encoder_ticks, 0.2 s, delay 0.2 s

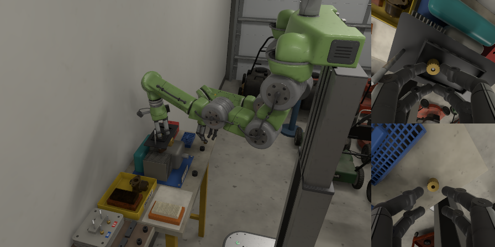R joints 12 -35 71 57 140 126 -106, 383 -243 902, -12 10 -99, -64 -77 0, 28, tips 19 -22 147, 18 22 147, -18 22 147, -18 -22 147. L joints -17 13 69 23 127 147 -104, 536 27 1074, -14 -6 -99, 44 -90 -1, 18, tips 18 16 146, 18 -17 147, -18 -7 144, -18 7 144. Torso joints 838. Base. Camera 156 1040 1771, 23 -83 -51, -96 -27 0
2185,1653,2855,2694,3642,3478,840,28,19,-22,147,18,22,147,-18,22,147,-18,-22,147,1849,2200,2834,2315,3488,3725,865,18,18,16,146,18,-17,147,-18,-7,144,-18,7,144,838,0,0,2048

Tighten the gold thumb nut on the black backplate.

2185,1652,2855,2694,3642,3478,839,28,19,-22,147,18,22,147,-18,22,147,-18,-22,147,1852,2194,2828,2338,3492,3732,910,22,18,19,146,18,-19,147,-18,-10,144,-18,9,144,838,0,0,2048
